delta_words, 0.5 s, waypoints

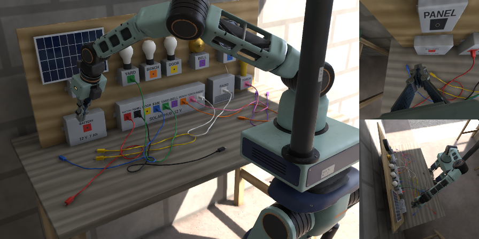R -358 527 1169, -36 88 32, 66 0 75, 0. Base. Camera 684, -1 43 90, 100 3 0

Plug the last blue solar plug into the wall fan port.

R left 56 down 56 near 26 ccw 3 tipleft 1
